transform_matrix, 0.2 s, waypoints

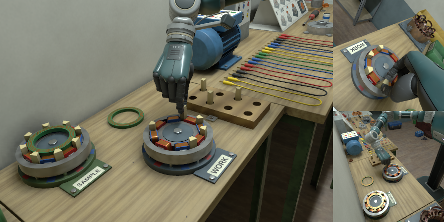R 519 -49 83, -2 2 -100, -34 94 3, 0, tips 15 36 124, 16 58 125, 7 45 63, -10 42 56, -22 42 51. Base. Camera 180 420 418, 54 -66 -51, -79 -60 -6
matrix: -0.939 -0.344 -0.016 0.519 -0.345 0.938 0.024 -0.049 0.006 0.028 -1.000 0.083; gripper: 0.000; thumb: 0.015 0.036 0.124; index: 0.016 0.058 0.125; middle: 0.007 0.045 0.063; ring: -0.010 0.042 0.056; little: -0.022 0.042 0.051
base: 0.000 0.000 0.000

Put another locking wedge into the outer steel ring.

matrix: -0.939 -0.344 -0.015 0.519 -0.344 0.939 0.024 -0.050 0.006 0.028 -1.000 0.069; thumb: 0.016 0.048 0.120; index: 0.018 0.047 0.121; middle: 0.007 0.044 0.064; ring: -0.010 0.041 0.057; little: -0.021 0.041 0.051
